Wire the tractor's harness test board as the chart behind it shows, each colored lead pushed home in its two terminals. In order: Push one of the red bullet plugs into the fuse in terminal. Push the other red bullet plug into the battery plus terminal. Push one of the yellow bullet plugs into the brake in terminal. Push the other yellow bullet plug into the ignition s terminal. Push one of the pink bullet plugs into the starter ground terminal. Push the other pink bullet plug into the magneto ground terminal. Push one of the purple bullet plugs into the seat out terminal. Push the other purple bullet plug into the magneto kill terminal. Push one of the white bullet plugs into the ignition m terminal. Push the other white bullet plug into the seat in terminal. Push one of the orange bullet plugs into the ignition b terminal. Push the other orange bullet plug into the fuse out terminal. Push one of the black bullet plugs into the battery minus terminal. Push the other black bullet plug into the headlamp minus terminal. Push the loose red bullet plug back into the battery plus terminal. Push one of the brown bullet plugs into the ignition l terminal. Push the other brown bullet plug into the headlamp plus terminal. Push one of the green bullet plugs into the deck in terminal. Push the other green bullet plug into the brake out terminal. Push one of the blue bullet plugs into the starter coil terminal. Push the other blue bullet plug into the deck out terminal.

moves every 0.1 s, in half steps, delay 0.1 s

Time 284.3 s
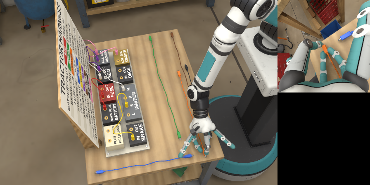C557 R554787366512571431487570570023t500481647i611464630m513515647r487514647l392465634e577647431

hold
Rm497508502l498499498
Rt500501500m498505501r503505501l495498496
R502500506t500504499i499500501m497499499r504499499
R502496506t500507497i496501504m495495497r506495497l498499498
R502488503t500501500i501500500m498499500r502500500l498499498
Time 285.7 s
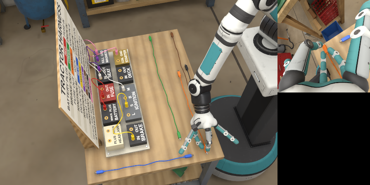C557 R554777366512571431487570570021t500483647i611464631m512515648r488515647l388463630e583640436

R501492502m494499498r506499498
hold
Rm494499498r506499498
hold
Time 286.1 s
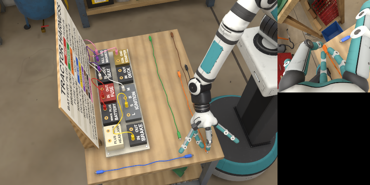C557 R554776366512571431487570570021t500483647i612464630m512515647r488515647l388463630e584640436

Rm493499497r507499497
hold
R491484508508492502500
R479470519515486504500m492499498r508499498
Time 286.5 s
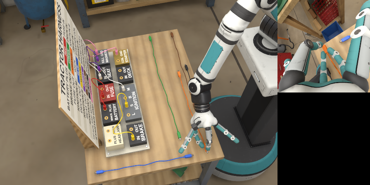C557 R553775367514573433485568572021t500483647i612464630m512514647r488515647l388463630e584639437

R461464531521482505500
R445464544523478506500
R435466551524476508500m492498497
R432468553526476509500m491498497r509499497
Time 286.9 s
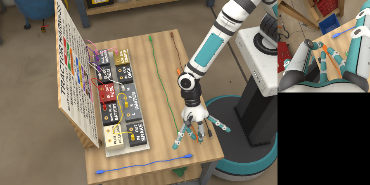C557 R542768376519584448471555578021t500483647i612464630m512515647r488515647l388463630e586636441

R432470556527476511500
R432472556526474514500r509498497
R433476555524474515500r510498497
R433476555524476515500m491498496
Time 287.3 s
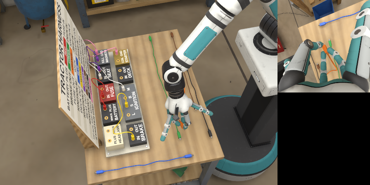C557 R527762388519593469451536579020t500483647i612464630m512514647r488514647l388463630e583637444

R433476558524476515500m490498496
R433478558523476516500
R432480556521476517500r510499496
R433480555521474520500r511499496
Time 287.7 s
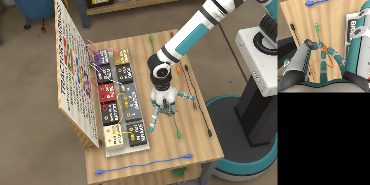C557 R509757402510599490432514572020t500483647i612464630m511514647r488514647l388463630e581638445

R434480556519474521500
R434480556519474521500m489499496
R433482558519476521500
R432484556517476522500r511499496
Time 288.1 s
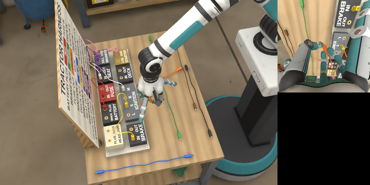C557 R495754414497600503420496560020t500483647i612464630m511514647r488514647l388463630e579639446

R432486556514474524500r512499496
R434490556514474524500
R435500554515476526500m488499496
R435514551513476527500r512499495
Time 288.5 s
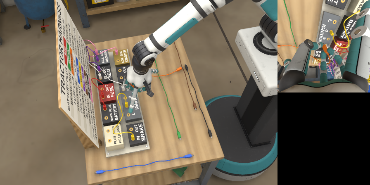C557 R477752427475596512413472541020t500483647i612464630m511514647r489514647l388463630e577640449

R455544533511476527500m488498496
R478574515511476527500
R497574502507476524500r513499496
R502556499505480521500
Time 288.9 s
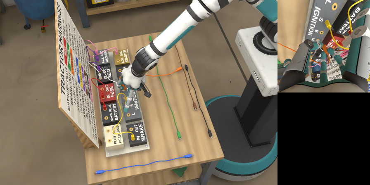C557 R472764430458590512414456525020t500483647i612464630m511514647r489514646l388463630e573643448

R504544499505482521500m487498495
R504532502504484517500
R506520501501488512500
R503510501500494507500r514498495
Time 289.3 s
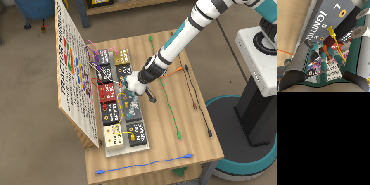C557 R472772430445583509418445513020t500483647i612464630m511514647r489515647l388463630e572645447

Rm486498495
hold
R502498503
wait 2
R499506503m485498495
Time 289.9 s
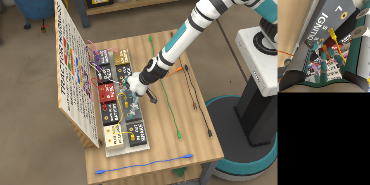C557 R472772430445583509418444513020t500483647i612464630m511514647r489514647l388463630e571645447

R498514501r515498495
R498514501m485498494
R498510501
R501506502r515498494
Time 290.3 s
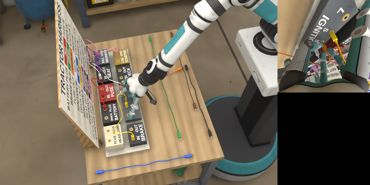C557 R471775429445583509418444513020t500483647i612464630m511515647r489514647l388463630e569647446

R504504502
R507504503
R507502503m484497494
R505500504500500493500r516498494
